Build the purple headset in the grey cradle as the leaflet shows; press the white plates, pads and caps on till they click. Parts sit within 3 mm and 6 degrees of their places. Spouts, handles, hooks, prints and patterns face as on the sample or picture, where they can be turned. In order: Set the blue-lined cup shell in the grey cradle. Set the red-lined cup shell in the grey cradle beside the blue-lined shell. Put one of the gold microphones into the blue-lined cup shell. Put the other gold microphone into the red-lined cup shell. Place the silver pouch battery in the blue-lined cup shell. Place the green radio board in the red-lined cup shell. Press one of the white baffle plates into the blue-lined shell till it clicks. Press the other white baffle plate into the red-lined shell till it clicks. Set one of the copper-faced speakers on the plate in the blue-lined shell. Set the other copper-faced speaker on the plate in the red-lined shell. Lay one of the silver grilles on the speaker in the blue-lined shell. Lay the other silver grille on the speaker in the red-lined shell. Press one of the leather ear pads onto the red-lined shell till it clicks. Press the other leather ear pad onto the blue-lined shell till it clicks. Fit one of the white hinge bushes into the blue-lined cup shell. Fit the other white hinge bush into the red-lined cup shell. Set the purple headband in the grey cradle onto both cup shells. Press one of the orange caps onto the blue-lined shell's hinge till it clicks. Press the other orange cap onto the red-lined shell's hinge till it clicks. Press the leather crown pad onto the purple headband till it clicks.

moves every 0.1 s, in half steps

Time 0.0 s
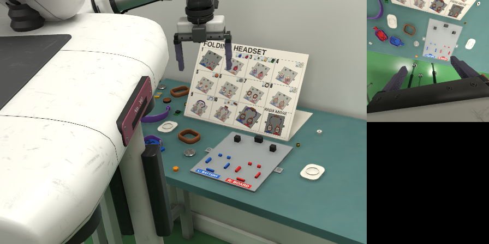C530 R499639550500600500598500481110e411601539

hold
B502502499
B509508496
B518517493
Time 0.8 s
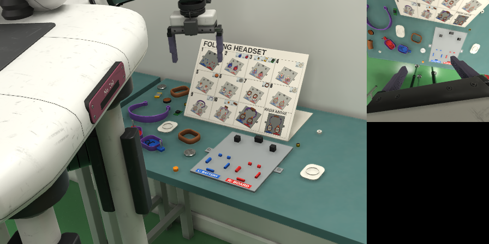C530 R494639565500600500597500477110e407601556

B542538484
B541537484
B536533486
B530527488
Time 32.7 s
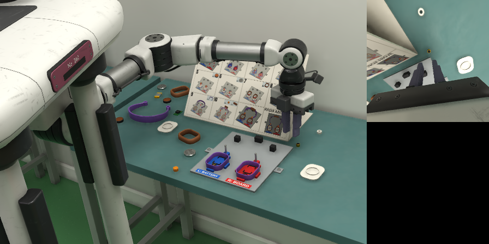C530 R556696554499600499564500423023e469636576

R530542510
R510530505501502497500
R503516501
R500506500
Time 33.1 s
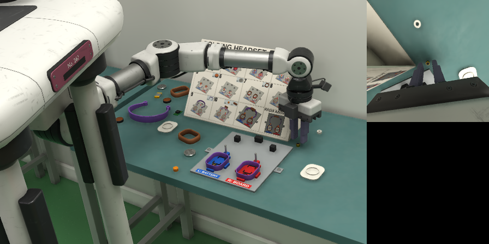C530 R560702555500600499562500421023e471639574

hold
hold
hold
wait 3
R501508502
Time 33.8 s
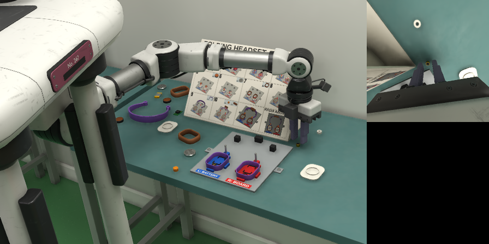C530 R560703555500600500562500422023e471639574

R501516502
R501520502
R501518502
R500512500
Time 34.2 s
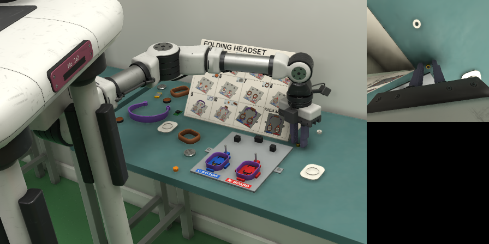C530 R560706556500600500562500422023e471641574

hold
hold
R500500500502500499486
hold
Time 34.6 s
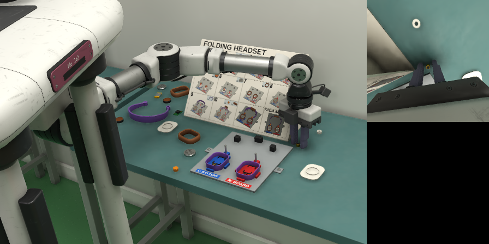C530 R560707556500600500562500422023e472641574

R500500500500500500500
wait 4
R500500500500500500497
hold
hold
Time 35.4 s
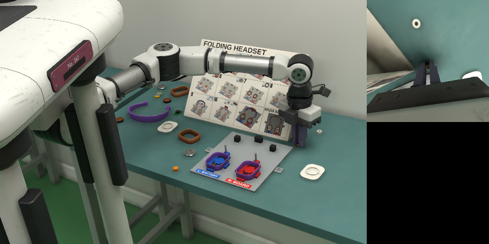C530 R560707556500600500562500421010e472641574

R500482500
R497464497
R482446486500496500500
R463440472500490500500
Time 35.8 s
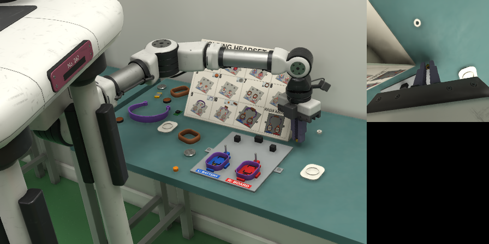C530 R559700555500600500563500422010e470638575

R441446454500486500500
R423462440500486500500
R414480433500486500500
R412490429498484501500
